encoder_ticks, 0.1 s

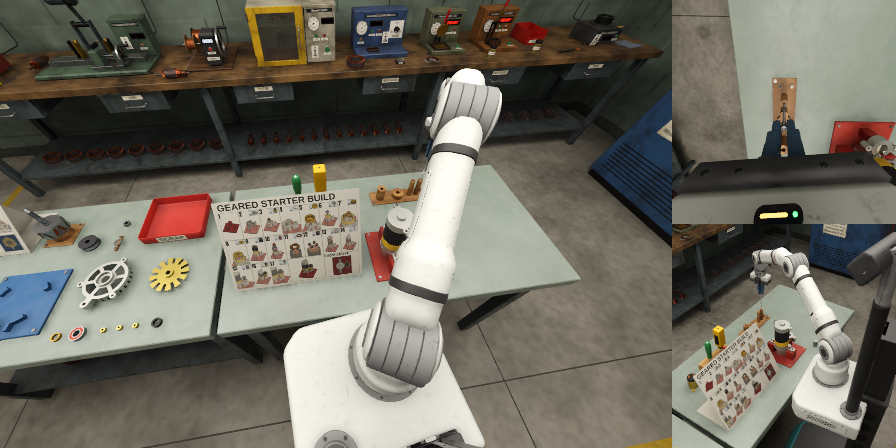R joints 35 52 62 0 66 56, 629 -393 208, 1 0 -100, -100 1 -1, 8. Torso joints 559. Base. Head -15 53. Camera -4 131 782, 58 -15 -80, -26 -97 0
2442,2635,2758,2050,2795,2682,8,559,0,0,2048,1878,2651

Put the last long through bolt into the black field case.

2442,2610,2747,2050,2831,2682,0,559,0,0,2048,1879,2651
